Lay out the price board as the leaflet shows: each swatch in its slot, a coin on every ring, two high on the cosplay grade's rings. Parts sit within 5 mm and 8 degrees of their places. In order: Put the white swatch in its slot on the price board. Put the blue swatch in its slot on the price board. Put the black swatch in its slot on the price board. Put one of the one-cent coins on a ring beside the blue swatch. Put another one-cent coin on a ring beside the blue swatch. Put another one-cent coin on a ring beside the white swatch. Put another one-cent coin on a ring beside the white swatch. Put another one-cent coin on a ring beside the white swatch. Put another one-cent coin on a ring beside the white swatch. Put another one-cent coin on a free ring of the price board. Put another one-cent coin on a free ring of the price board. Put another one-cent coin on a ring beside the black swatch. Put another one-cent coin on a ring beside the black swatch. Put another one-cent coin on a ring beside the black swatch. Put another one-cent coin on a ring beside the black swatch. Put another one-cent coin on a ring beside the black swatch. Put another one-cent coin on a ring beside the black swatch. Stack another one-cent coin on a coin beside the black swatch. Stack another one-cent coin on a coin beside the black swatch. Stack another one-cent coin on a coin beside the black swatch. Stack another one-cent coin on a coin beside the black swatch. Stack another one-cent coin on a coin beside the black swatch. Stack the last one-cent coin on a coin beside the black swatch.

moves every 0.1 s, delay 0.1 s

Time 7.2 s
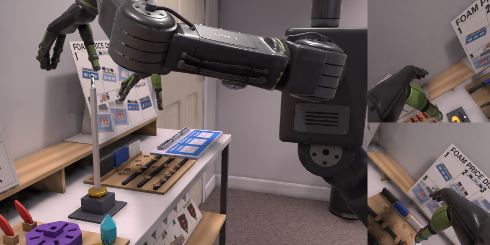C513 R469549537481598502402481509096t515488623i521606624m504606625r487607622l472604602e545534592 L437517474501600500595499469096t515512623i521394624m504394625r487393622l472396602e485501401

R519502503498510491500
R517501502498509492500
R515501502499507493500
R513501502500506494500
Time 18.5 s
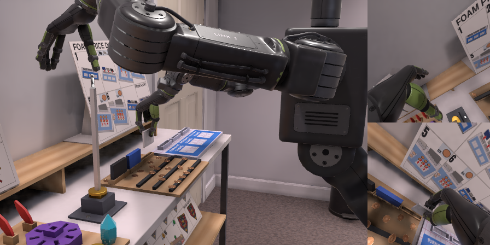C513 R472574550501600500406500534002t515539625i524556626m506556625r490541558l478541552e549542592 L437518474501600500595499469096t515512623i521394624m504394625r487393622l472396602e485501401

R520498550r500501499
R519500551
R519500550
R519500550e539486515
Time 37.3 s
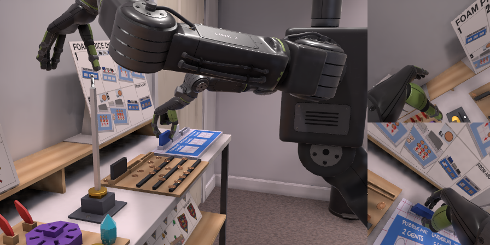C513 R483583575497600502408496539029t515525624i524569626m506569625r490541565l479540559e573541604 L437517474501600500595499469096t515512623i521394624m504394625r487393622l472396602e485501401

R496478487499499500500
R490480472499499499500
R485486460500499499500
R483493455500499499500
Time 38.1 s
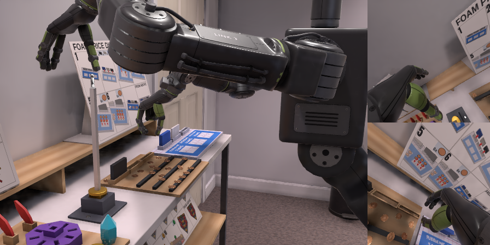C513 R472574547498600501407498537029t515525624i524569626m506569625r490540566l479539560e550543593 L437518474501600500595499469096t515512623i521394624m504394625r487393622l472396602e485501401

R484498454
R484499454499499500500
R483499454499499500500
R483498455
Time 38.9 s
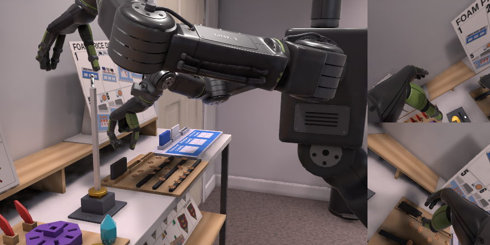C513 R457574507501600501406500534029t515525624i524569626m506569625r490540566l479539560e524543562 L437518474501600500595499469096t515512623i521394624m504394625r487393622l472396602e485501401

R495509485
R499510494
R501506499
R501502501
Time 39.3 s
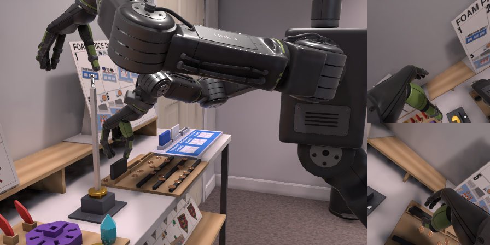C513 R455578500501600500406501534029t515525624i524569626m506569625r490540566l479539560e522544555 L437518474501600500595499469096t515512623i521394624m504394625r487393622l472396602e485501401

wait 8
R502499501
hold
hold
R501499501
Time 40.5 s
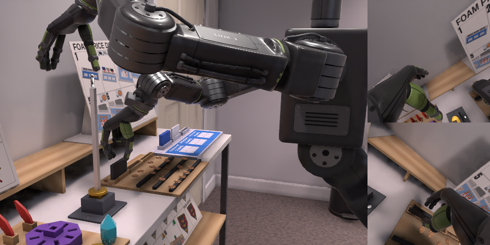C513 R455579501501600500406501534029t515525624i524569626m506569625r490540566l479539560e522545555 L437518474501600500595499469096t515512623i521394624m504394625r487393622l472396602e485501401

hold
R501500501
R501508500
R500516500
R500515500
R500509500
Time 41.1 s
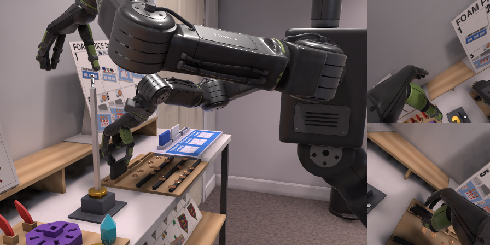C513 R455583501501600500406501534029t515525624i524569626m506569625r490540566l479539560e523546555 L437518474501600500595499469096t515512623i521394624m504394625r487393622l472396602e485501401

hold
hold
hold
Rt500505500i500494500m500495500
hold
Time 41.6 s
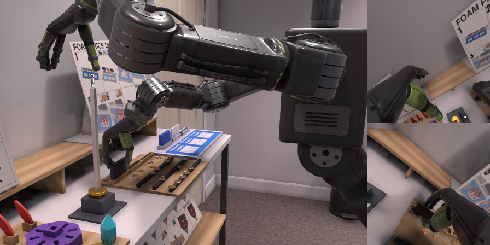C513 R455585500501600500406501534029t515525624i524569626m506569625r490540566l479539560e523548554 L437518474501600500595499469096t515512623i521394624m504394625r487393622l472396602e485501401

Ri500494500m500495500
Rt500504500i500494500m500495500
Rt500504500i500494500m500495500
Ri500493500m500495500
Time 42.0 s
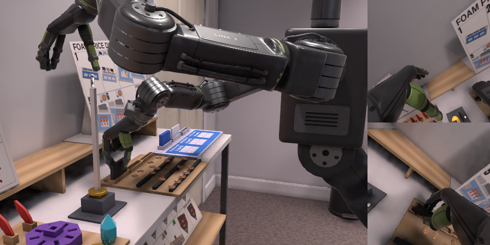C513 R455585500501600500406501534015t515531624i524561626m506562625r490540566l479539560e523548554 L437518474501600500595499469096t515512623i521394624m504394625r487393622l472396602e485501401

Rt500504500i500493499m500495500
Rt500504500i500493499m500495500
Rt500499500i500498499m500495500
R501500500m500495500
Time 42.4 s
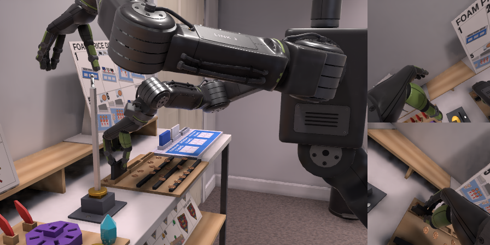C513 R455585500501600500406501534007t515533625i525555626m506556626r490540566l479539560e523548554 L437518474501600500595499469096t515512623i521394624m504394625r487393622l472396602e485501401

Rt500505499i499497499m500499499
Rt501512497i499496499m500499498r500501498l500501498
Ri499496499r500500497l501500497
Rt501509498i499495499m500497499l501500497
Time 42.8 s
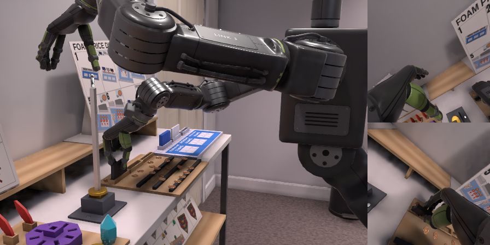C513 R455585500501600500406501534006t515534625i524555626m506556625r490540565l478539559e523548554 L437518474501600500595499469096t515512623i521394624m504394625r487393622l472396602e485501401

Ri498494498r500500497l501501497
Rr500500497l500500497
hold
Rr500500497l500500498
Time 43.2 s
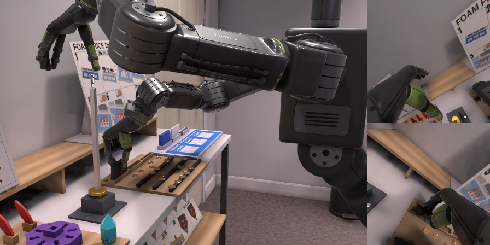C513 R455585500501600500406501534006t515534625i524554626m506555626r491540561l479539555e523548554 L437518474501600500595499469096t515512623i521394624m504394625r487393622l472396602e485501401

R502497501
R502493501
R501487501r499501499l500501499
R501479501
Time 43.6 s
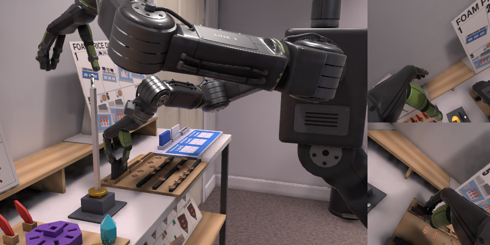C513 R455584501501600500406501534006t515534625i524554626m506555626r491540559l479540553e523547554 L437518474501600500595499469096t515512623i521394624m504394625r487393622l472396602e485501401

R507474508500500500500e498487509
R516473522r500501499l500501499
R524479535
R529488541
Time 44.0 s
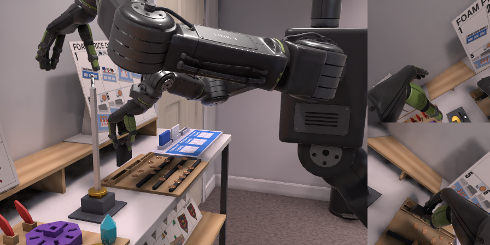C513 R459573507500600500406500534006t515534625i524554626m506556626r490541558l478541552e523543559 L437518474501600500595499469096t515512623i521394624m504394625r487393622l472396602e485501401

R531494544
R531496544e529500541
R531497544
R529496545
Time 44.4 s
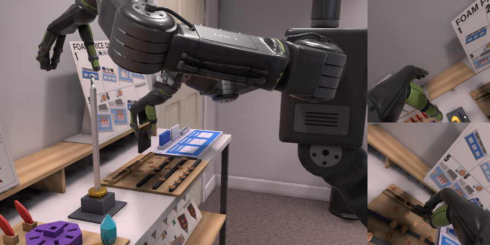C513 R472571525500600500406500534006t515534625i524554626m506556626r490542557l478541552e534544577 L437518474501600500595499469096t515512623i521394624m504394625r487393622l472396602e485501401

R528496546
R526497547
R523497548e544490531
R521497548e545487528
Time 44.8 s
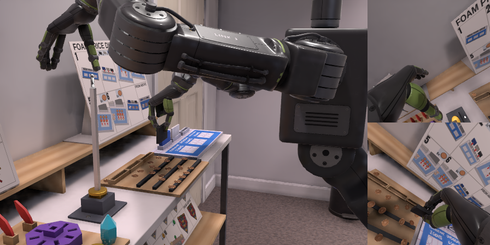C513 R483570546500600500406500534006t515534625i524554626m506556626r490542557l478541552e551543593 L437517474501600500595499469096t515512623i521394624m504394625r487393622l472396602e485501401

R519496549e545486524
R517496549e544485520
R515496550
R513497551
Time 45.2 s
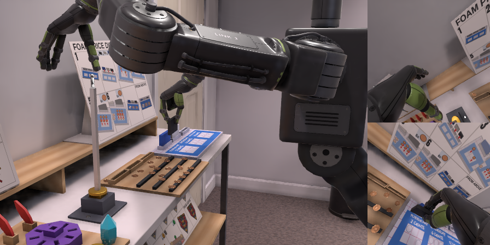C513 R490568568501600500406501534006t515534625i524554626m506556626r490542557l478541552e571537604 L437518474501600500595499469096t515512623i521394624m504394625r487393622l472396602e485501401

R511497551501500500500
R510496551
R509496552
R509496552500500501500
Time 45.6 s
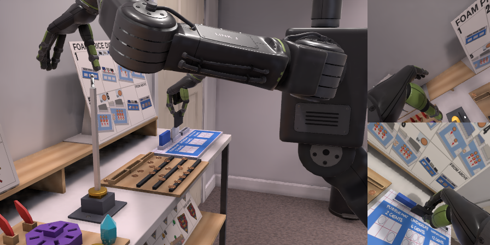C513 R494568590501600501406501533006t515534625i524554626m506556626r490542557l478541552e587530609 L437517474501600500595499469096t515512623i521394624m504394625r487393622l472396602e485501401

R509497551
R509497551
R509503548
R508515541
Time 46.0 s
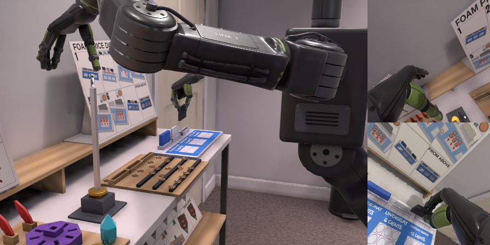C513 R497567613500600500406500533006t515534625i524554626m506556626r490542557l478541552e596526610 L437517474501600500595499469096t515512623i521394624m504394625r487393622l472396602e485501401

R506522528
R503521512
R501517502
R500511498
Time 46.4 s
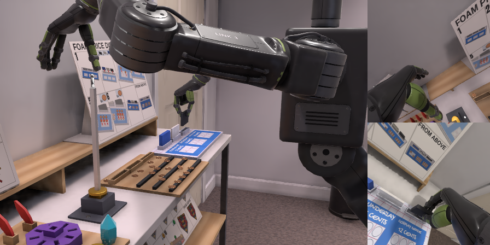C513 R499576624501600500406500533006t515534625i524554626m506556626r490542557l478541552e598526610 L437517474501600500595499469096t515512623i521394624m504394625r487393622l472396602e485501401

R500505498
hold
R501500499
R501499499
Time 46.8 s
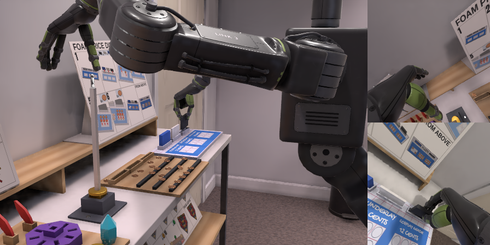C513 R499579623500600500406500533006t515534625i524554626m506556626r490542557l478541552e598527609 L437517474501600500595499469096t515512623i521394624m504394625r487393622l472396602e485501401

hold
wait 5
R500498497
hold
hold
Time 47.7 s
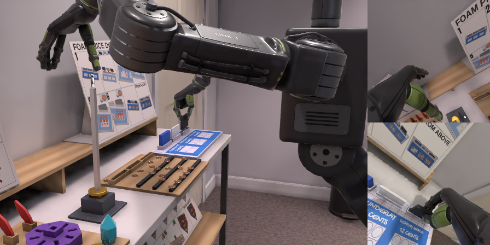C513 R499579623500600500406500533006t515534625i524554626m506556626r490542557l478541552e598527609 L437517474501600500595499469096t515512623i521394624m504394625r487393622l472396602e485501401

hold
R499499497505502498500
R497499496508504495500
R498500496506503496500
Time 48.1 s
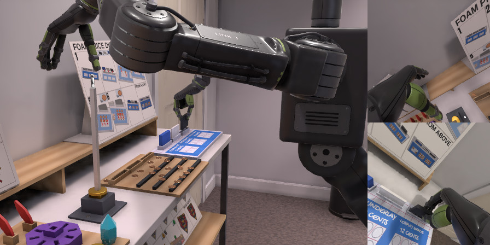C513 R499579623502600503406500535006t515534625i524554626m506556626r490542557l478541552e597527609 L437517474500600500595499469096t515512623i521394624m504394625r487393622l472396602e485501401

R499501498
R501503499
R501504499
R501503498
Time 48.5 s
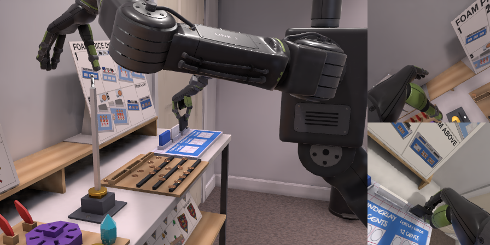C513 R498580622505600508407502537006t515534625i524554626m506556626r490542557l478541552e595529609 L437517474501600500595499469096t515512623i521394624m504394625r487393622l472396602e485501401

R500501497499500501500
R501502499496500502500
R502504502493501503500
R502506503494501502500
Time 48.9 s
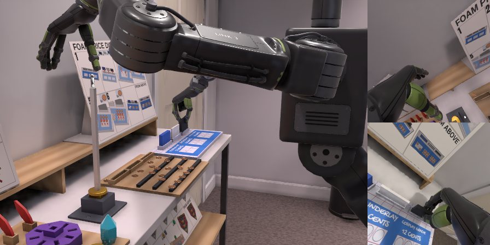C513 R498581622504600505407502537006t515534625i524554626m506555626r490542557l478541552e595529609 L437517474501600500595499469096t515512623i521394624m504394625r487393622l472396602e485501401

R501506501
hold
hold
hold
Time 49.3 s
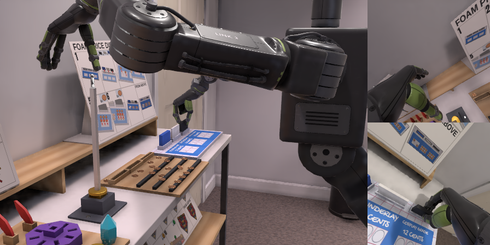C513 R498584623502600500407502538006t515534625i524554626m506556626r490542557l478541552e596529609 L437517474501600500595499469096t515512623i521394624m504394625r487393622l472396602e485501401

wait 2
R501500499t501504499i500497499m500499499
Rt499500500i500499500m500499500
Rt500498500i500502500m500502500
Rt500496500i500504500m500504500
Rt500490500i500514500m500512500r500500502l500500502
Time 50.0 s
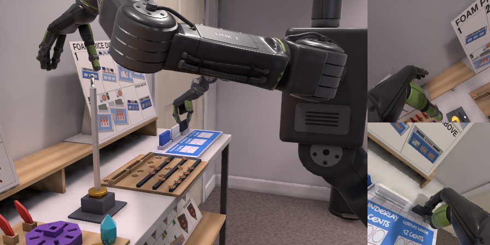C513 R498584623502600500407502538009t514532625i524555626m506557626r490542557l478541552e596529609 L437517474501600500595499469096t515512623i521394624m504394625r487393622l472396602e485501401

Ri500515500m500512500r500498503l501498503
Rt500495500i500510500r500499506l500499503
Rl501498503
Rr500500504l501498503
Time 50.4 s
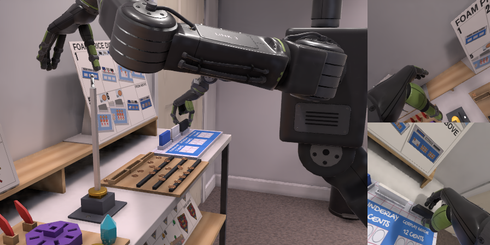C513 R498585623502600500407502538030t514523625i524569626m506569626r490540562l478540555e596529609 L437517474501600500595499469096t515512623i521394624m504394625r487393622l472396602e485501401

Rt501501500l501499503
Rr500500502
hold
Rr500500501l500500501
Rl500500501
R500496499
R500493499
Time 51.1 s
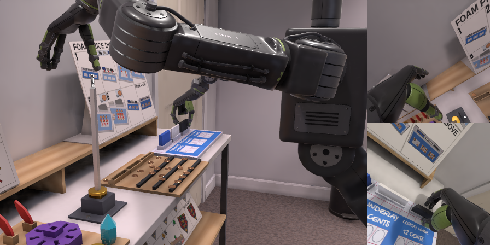C513 R498584623502600500407502538030t515524625i524569626m506569626r490540566l479539559e596529609 L437517474501600500595499469096t515512623i521394624m504394625r487393622l472396602e485501401

R501487498
R502480497
R505475492
R509474484
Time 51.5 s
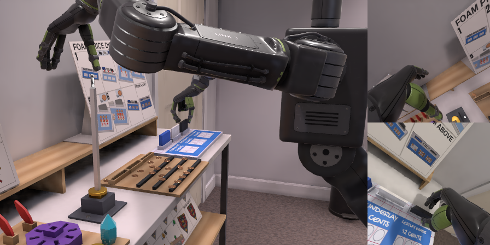C513 R499580623502600500407502538030t515524625i524569626m506569626r490540566l479539559e596528609 L437517474501600500595499469096t515512623i521394624m504394625r487393622l472396602e485501401

R513476478
R515481473
R513488477
R507495488
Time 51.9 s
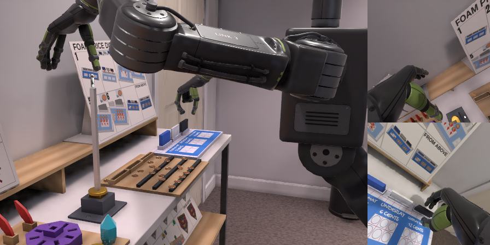C513 R504570614502600500407502538030t515525625i524569626m506569626r490540566l479539559e602523610 L437517474501600500595499469096t515512623i521394624m504394625r487393622l472396602e485501401

hold
hold
hold
Rt500499500i500502500m500499499
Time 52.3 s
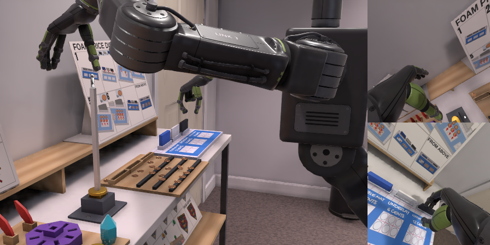C513 R505569611502600500407502538030t515525625i524569626m506569626r490540566l479539559e603522609 L437517474501600500595499469096t515512623i521394624m504394625r487393622l472396602e485501401

Rt499492501i498511502m499491494
Rt499479501i496524501m499478477
Rt500469499i495529499m499477462
Rt501471497i495525496m502486462
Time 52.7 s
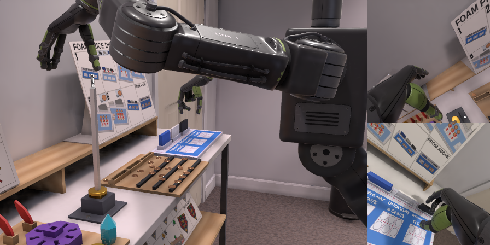C513 R505569611502600500407502538043t514511626i521587628m503552610r490540566l479539559e603522609 L437517474501600500595499469096t515512623i521394624m504394625r487393622l472396602e485501401

Ri495514497m502495476
Rm500500488
Rm500499494
Rm500500496
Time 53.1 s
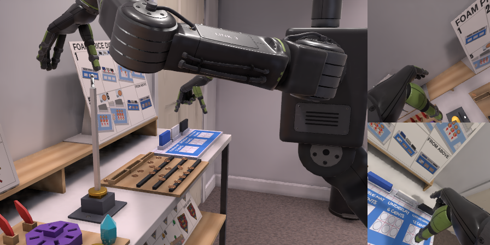C513 R505569611502600500407502538071t515488623i516605624m506544577r490540566l479539559e603522609 L437517474501600500595499469096t515512623i521394624m504394625r487393622l472396602e485501401

R498500493500497500500t499511501i499489501
R494502483500491500500i499488501
R490505475500486501500t500513501i500488500
R489506472500483501500t500510496i500489490e491504501
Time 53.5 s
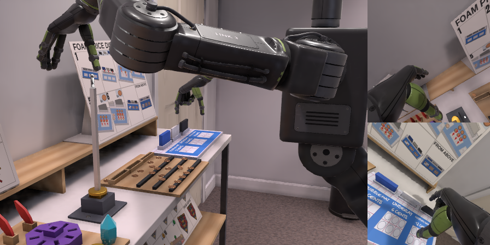C513 R503570607502600500404502529055t515498624i515593625m506544575r490540566l479539559e602523610 L437517474500600500595499469096t515512623i521394624m504394625r487393622l472396602e485501401

R489506472500482500500t501512489i501488484
R489504472500481500500t501513483i501489484
R489506472499481500500t501510486i501490491
R489506473499481500500t501512492i501490497
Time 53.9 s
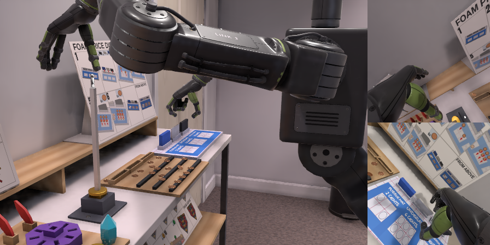C513 R498573595502600501400502502032t516514612i516578609m506544575r490540566l479539559e597526610 L437517474501600500595499469096t515512623i521394624m504394625r487393622l472396602e485501401

R490506473499481501500t499503499i500498499m500500499
R490505473500481501500t501512496i502490496m500500497r500500498l500501498
R489505473500481500500t500502499i500498500m499500500r500500501l500500501
R489505472500481500500m500500501r500500501l500500501
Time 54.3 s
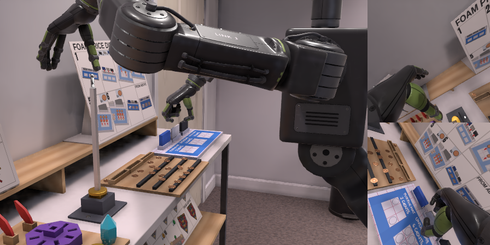C513 R494576583502600501404502473017t516524606i517568606m506544573r490540565l479539558e590530609 L437517474500600500595499469096t515512623i521394624m504394625r487393622l472396602e485501401

R489506472499481500500t500498501i499502502r500500501
R490506473499481500500t501506498i501493497m500500499r500500498l500500499
R489505473500481501500t501500500i500499500m500500501r500500499l501500500
R489505473500481501500t500500501i500502500m500500501
